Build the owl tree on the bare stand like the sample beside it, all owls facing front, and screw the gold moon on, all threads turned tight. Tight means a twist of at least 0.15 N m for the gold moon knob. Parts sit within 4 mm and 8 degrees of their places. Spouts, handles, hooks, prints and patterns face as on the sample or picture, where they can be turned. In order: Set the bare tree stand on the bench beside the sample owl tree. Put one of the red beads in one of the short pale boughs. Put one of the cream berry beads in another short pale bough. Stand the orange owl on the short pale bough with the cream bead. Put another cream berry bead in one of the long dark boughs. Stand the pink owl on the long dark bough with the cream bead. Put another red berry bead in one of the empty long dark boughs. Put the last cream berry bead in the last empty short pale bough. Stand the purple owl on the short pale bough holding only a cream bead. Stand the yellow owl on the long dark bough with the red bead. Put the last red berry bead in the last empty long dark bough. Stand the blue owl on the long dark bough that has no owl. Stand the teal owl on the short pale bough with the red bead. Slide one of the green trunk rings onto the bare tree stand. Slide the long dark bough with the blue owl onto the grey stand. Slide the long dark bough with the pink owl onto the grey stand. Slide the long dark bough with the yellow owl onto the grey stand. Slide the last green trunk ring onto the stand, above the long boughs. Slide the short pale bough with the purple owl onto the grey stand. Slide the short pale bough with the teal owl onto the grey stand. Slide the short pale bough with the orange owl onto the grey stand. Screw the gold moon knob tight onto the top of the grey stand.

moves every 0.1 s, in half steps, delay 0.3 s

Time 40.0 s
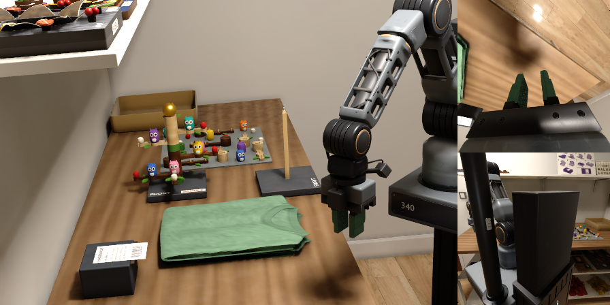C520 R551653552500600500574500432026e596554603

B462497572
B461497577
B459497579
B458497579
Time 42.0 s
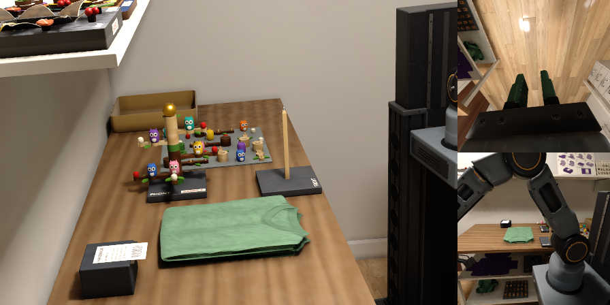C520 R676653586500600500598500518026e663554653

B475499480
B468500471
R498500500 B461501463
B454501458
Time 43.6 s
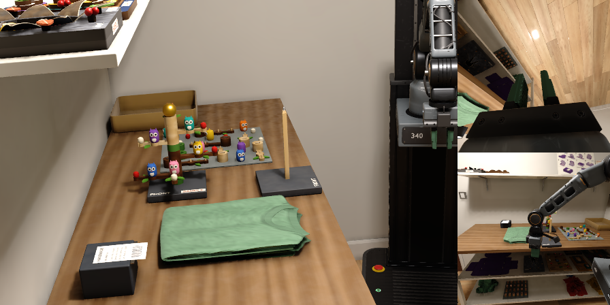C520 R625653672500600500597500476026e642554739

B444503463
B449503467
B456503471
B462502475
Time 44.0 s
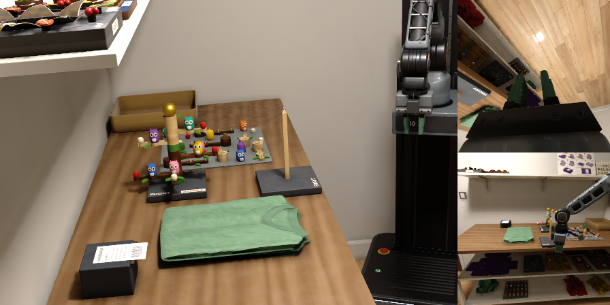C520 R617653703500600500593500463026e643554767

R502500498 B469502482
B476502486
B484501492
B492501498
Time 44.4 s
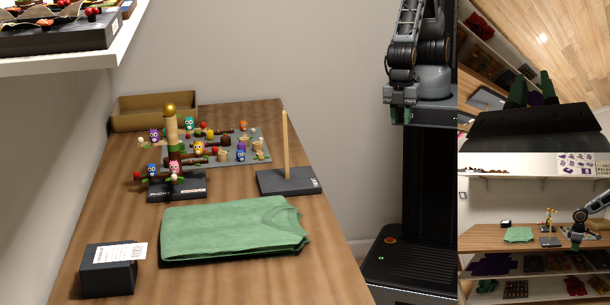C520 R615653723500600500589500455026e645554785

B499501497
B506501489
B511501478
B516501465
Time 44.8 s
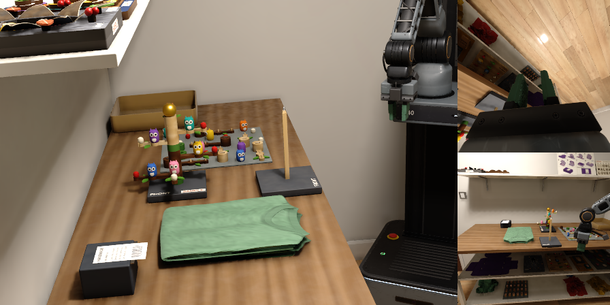C520 R615653728500600500589500454026e647554789

R498500500 B520500455
B524500446
R498500500 B528499438
B533498430
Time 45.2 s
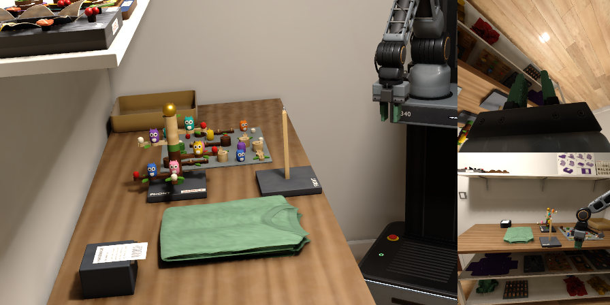C520 R604653726500600500585500447026e640554785

B537498423
R498502500 B539497420
B541496414
R498500502 B542496412
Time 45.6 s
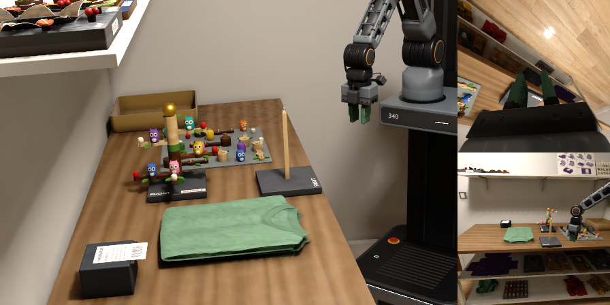C520 R578653728500600500575500433026e624554780

B544495413
B544495414
B545495414
B543495419
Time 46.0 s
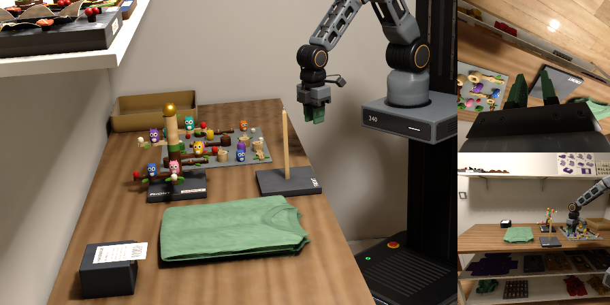C520 R545653740500600500556500417026e602554779

B542495422
B540496428
B537496435
B534496441
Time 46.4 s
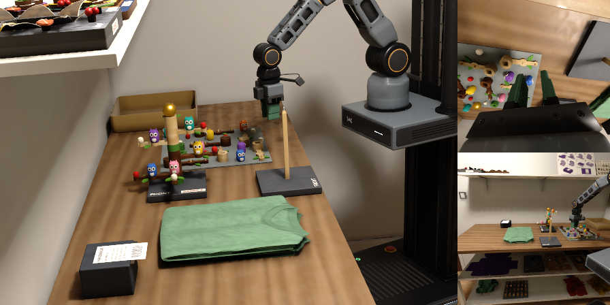C520 R513653760500600500533500406026e578554783

R500500500 B530497447
B526497456
B522498464
R502498500 B517498472
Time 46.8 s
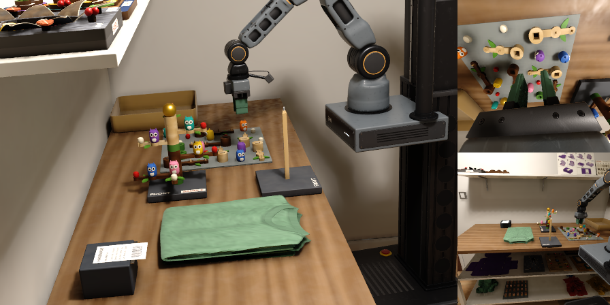C520 R493653779500600500514500401026e561554789

B512498480
R502498498 B507498487
R502500498
hold
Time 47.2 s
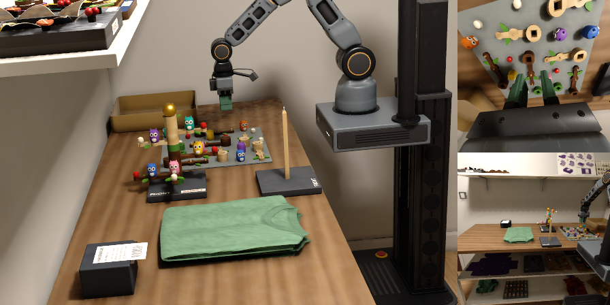C520 R484653790500600500505500400026e553554794

hold
hold
hold
hold
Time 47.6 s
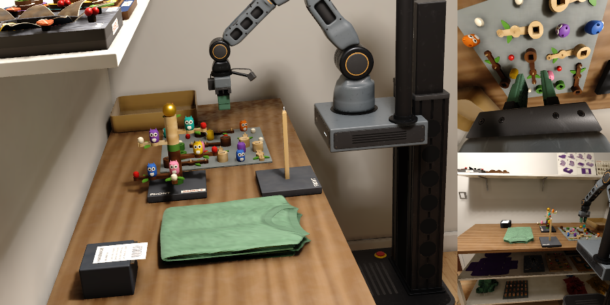C520 R483653790500600500505500400026e552554794

hold
hold
hold
R499522518500520500500 B500500500
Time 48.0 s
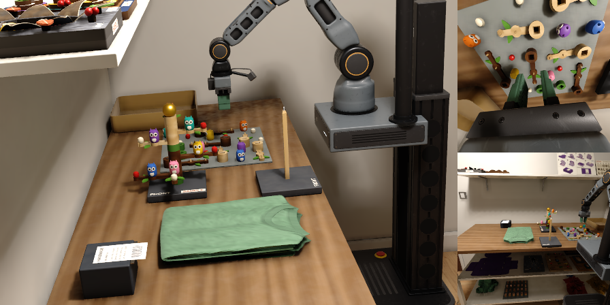C520 R483653791500600500504500400026e552554794

R498544535500542500500
R496554543500558500500
R496554543500570500504
R498556545500574500500
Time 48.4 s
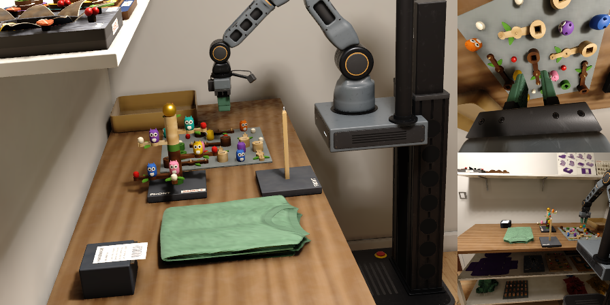C520 R483658795500600500489500401026e549555795

R498554545500570500500
R497546539500554500500
R497534529500536502500
R499520516
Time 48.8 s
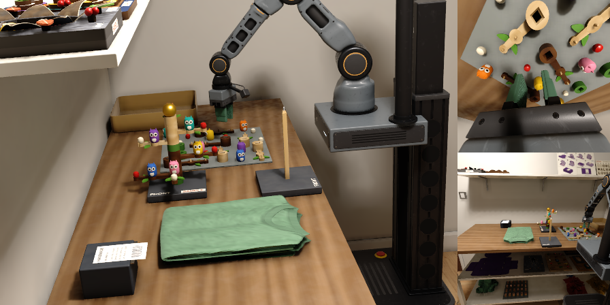C520 R482670804501600500439500420030e542561800

R501506506502504500500
hold
R500498498500500500500
hold
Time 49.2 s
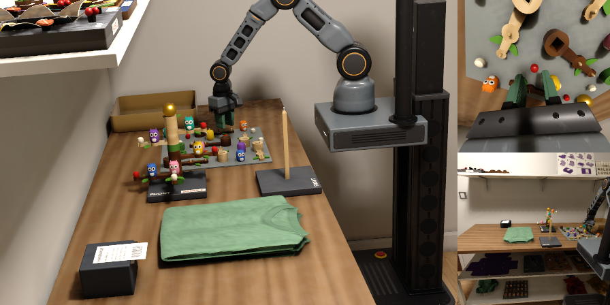C520 R482675809500600500427500432030e540563802

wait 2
R500532498
R498560498
R498556498
R500534498500500500479
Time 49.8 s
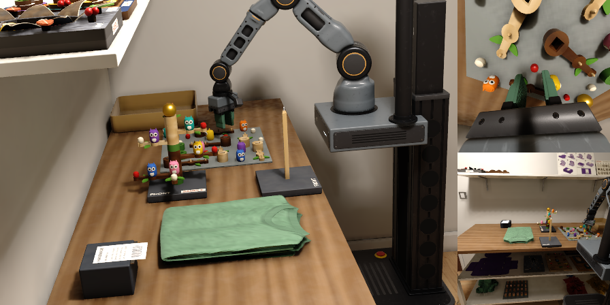C520 R482675808500600500427500432030e538564802

R500516500
hold
hold
hold
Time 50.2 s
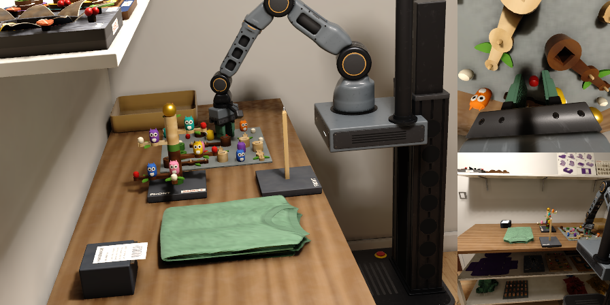C520 R482686808500600500427500432030e534569802

hold
hold
hold
R497472486500502500500
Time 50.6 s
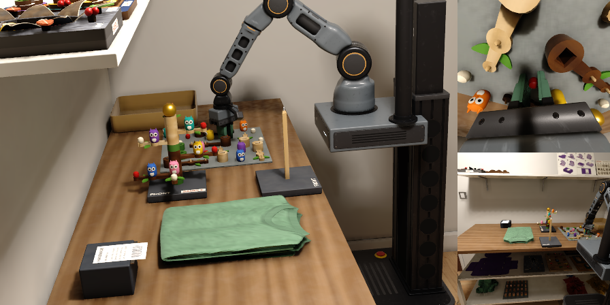C520 R482686808500600500427500432016e534569803

R496446468500510500500
R490446437500536500500
R486462411500562500500
R483478397500576500500
R486492399498574500500
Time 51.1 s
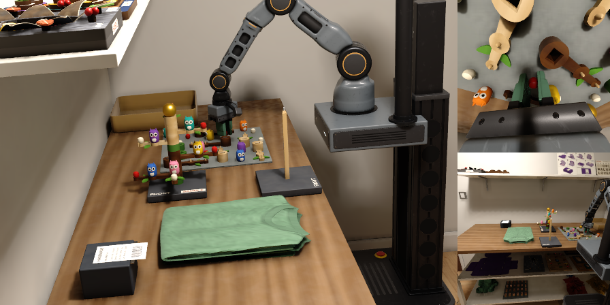C520 R481680805500600500425500434016e536566800

R491510426498550500500
R492522459498524500500
R497518482
hold
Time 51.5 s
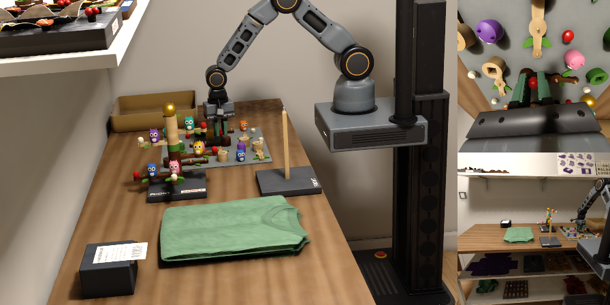C520 R478675782500600500401500484016e537566789

R500502500500500500500
hold
R500500502
hold
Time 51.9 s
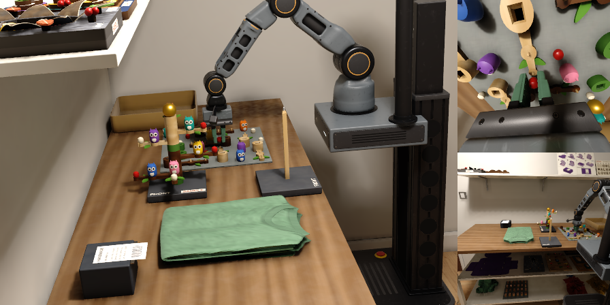C520 R477678778500600500400500490016e536567787

hold
hold
R500512502
R503522504
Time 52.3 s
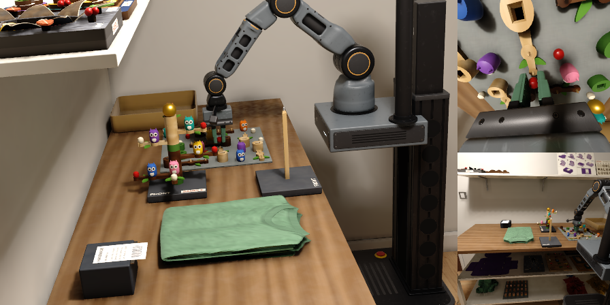C520 R477678778500600500400500490016e536567787

R502522502
R500518500
R500518500
R500520500
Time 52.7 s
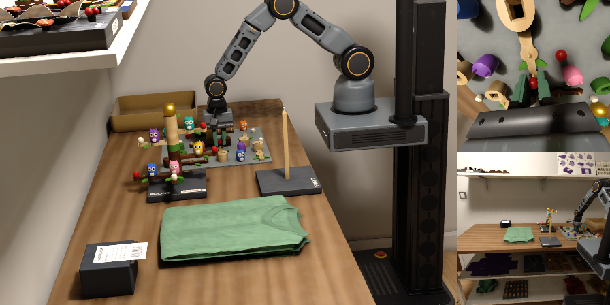C520 R478682779500600500400500490016e534569787

R500518500
R500516500
hold
hold
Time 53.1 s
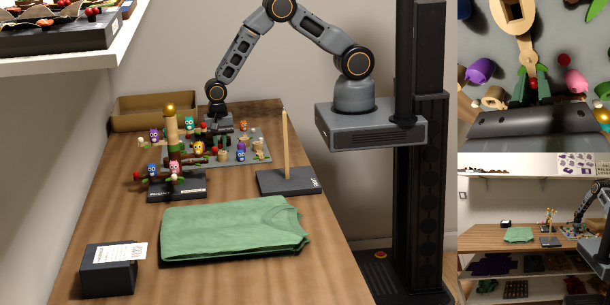C520 R477684779500600500400500490016e533571787

hold
R500506502
R500500502500500498511
hold
R500500500
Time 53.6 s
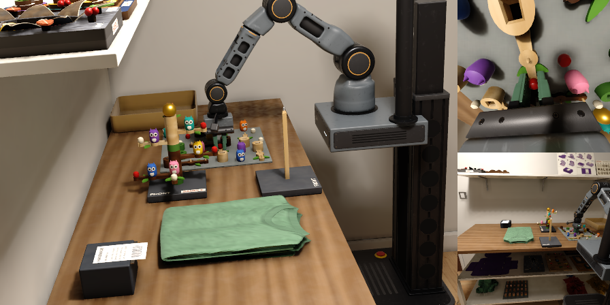C520 R477685779500600500400499490016e533571787

hold
hold
hold
hold
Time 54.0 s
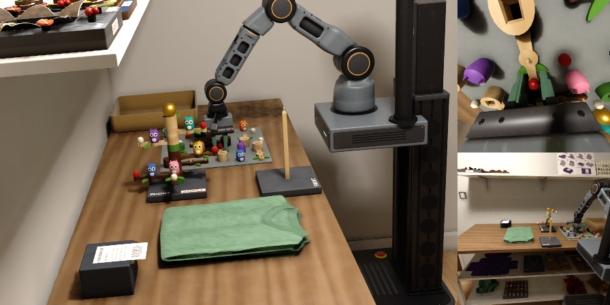C520 R477685779500600500400500490027e533571787

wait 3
R502468502
R506436509
R522432533
R541446558500500500503
R553474576
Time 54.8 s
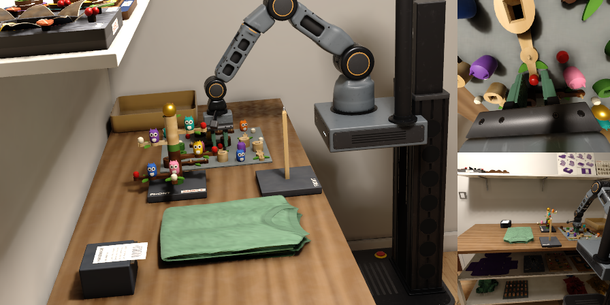C520 R478680779500600500400500490027e534569788

R560500585
R561514586502500500500
R561518586
R563518586
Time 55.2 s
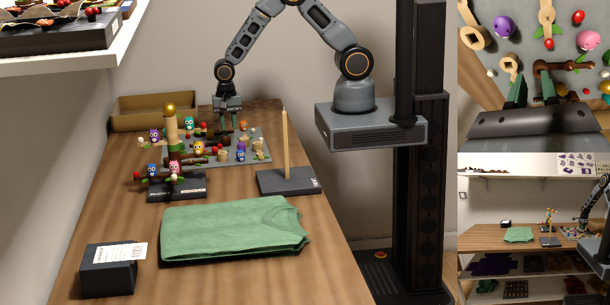C520 R489671795500600499400500490027e545558796

R560516585
R547514567
R533510545
R516504523
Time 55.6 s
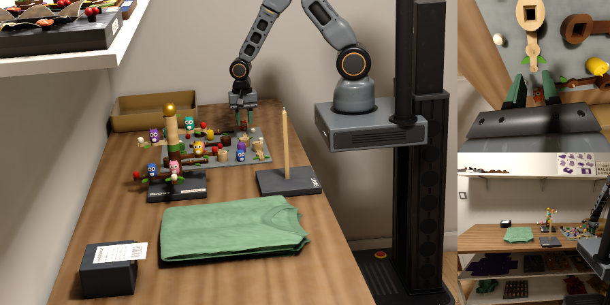C520 R502675814500600500400500490030e550555804

hold
hold
hold
hold
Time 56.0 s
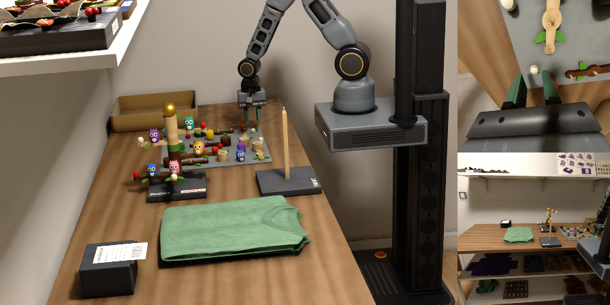C520 R507676820500600500400500490030e551555807

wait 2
R498528500
R496554503
R496550503
R500532500500500500479
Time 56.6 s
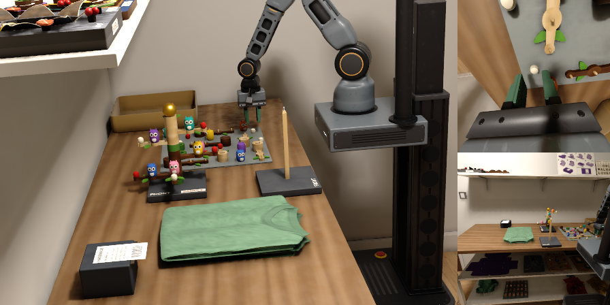C520 R507678820500600500400500490030e550556808

R502516500
R500506500
hold
hold
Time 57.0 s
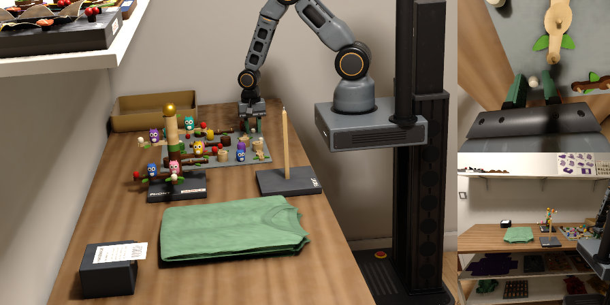C520 R506686820500600500400500490030e544561810

hold
hold
hold
R484474481500506500500
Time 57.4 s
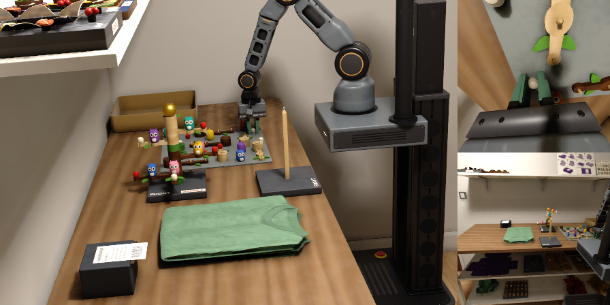C520 R506687820500600500400500490016e544561810

R470452461500514500500
R465458454500516500500
R468478457500516500500
R479492473498510500500
R492498491498504500500
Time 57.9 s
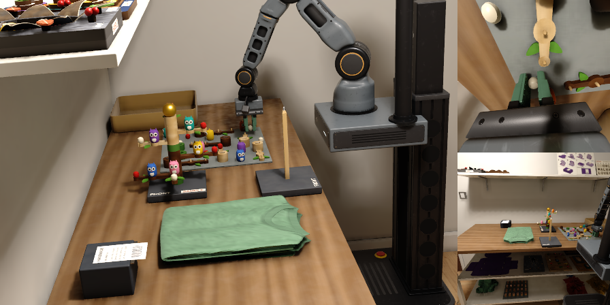C520 R502680814500600500400500497016e546558805

hold
hold
hold
R502500500
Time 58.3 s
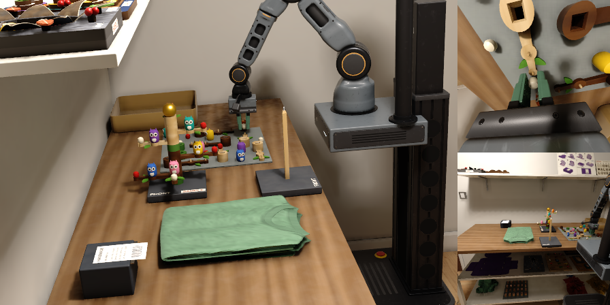C520 R498678810500600500400500503016e546558803

hold
hold
hold
R500510500
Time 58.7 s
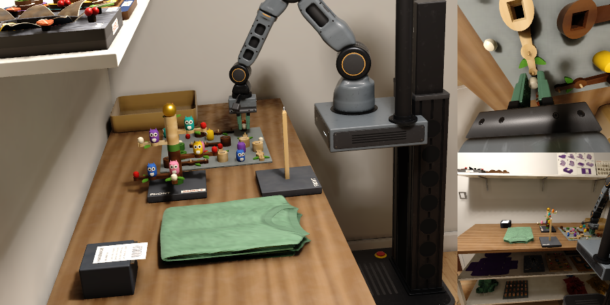C520 R499678810500600500400500503016e546558803

R502520500
R502522500
R500520500
R500518500
R500518500
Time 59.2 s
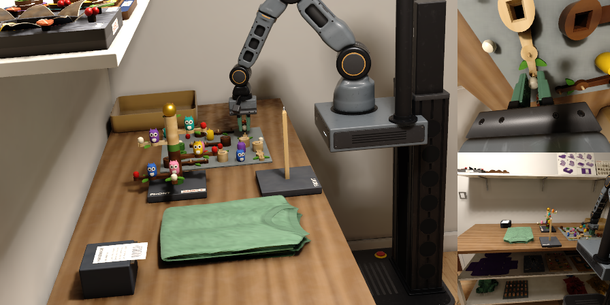C520 R499681810500600500400500503016e544560803

R500518500
R500516500
hold
R500514500
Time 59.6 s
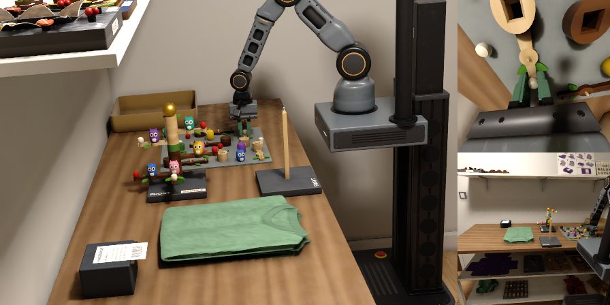C520 R499684810500600500400500503016e542562804

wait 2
R500506500
R500500500502500500511
hold
R500500500500500500500
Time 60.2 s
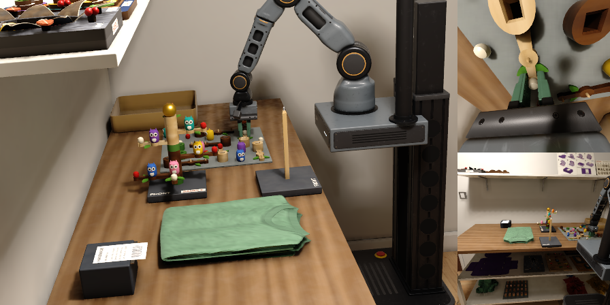C520 R499685810500600500400500503016e542562804

hold
R500498500
hold
hold
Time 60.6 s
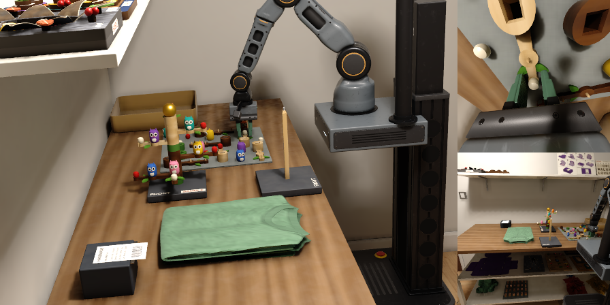C520 R499685810500600500400500503027e542562804

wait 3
R500472512500498500500
R499446529500492500500
R499448559500468500500
R497466582500444500513
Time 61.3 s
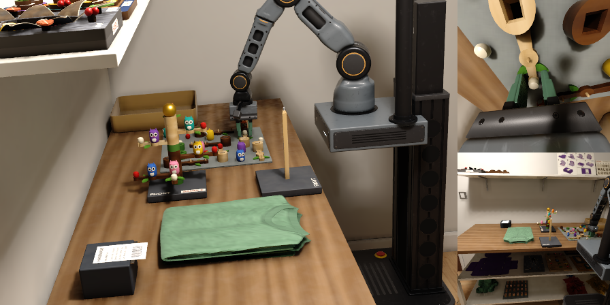C520 R499684810500600500400500503027e543560804

R496480576500448500500
R498490555500466500500
R499496529500484500500
hold
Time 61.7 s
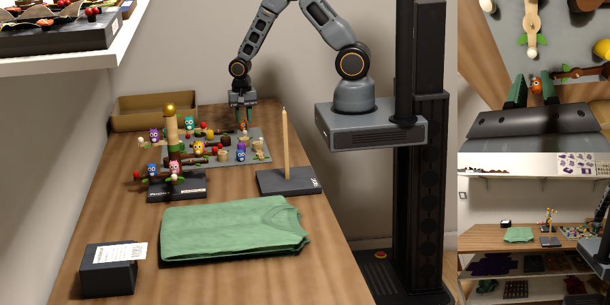C520 R498674824500600500403500475028e549557810

hold
R500500498502500500500
hold
hold
